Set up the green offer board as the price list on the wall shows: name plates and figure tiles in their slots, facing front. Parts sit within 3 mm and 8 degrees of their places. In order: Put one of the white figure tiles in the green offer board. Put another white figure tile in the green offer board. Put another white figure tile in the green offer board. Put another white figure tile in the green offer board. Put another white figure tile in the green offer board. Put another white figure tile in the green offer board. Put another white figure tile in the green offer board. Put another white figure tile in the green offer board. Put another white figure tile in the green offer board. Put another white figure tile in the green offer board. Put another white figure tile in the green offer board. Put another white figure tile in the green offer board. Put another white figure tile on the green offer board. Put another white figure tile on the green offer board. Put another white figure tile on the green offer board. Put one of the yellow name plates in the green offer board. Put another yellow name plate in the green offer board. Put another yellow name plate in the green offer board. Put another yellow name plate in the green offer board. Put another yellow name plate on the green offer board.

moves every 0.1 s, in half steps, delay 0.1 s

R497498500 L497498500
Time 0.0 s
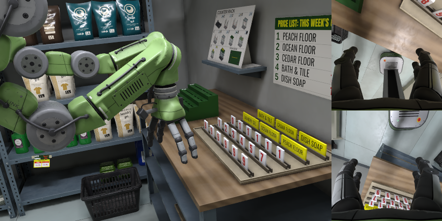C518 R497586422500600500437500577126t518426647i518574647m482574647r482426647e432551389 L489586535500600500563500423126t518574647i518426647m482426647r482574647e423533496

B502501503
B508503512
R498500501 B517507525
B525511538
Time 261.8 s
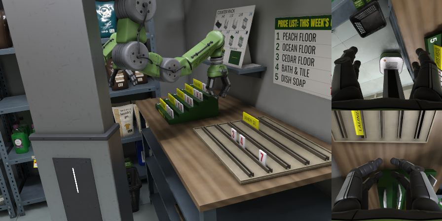C518 R555592566503600500403503474017t519484647i518516646m482516646r482484647e496548518 L428586653500600500598500481126t518574647i518426647m482426647r482574647e401541582

hold
hold
hold
hold
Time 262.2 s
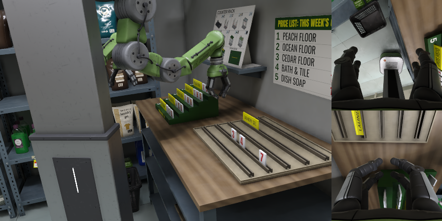C518 R555592566503600500403503474017t519484647i518516646m482516646r482484647e496548518 L428586653500600500598500481126t518574647i518426647m482426647r482574647e401541582

done
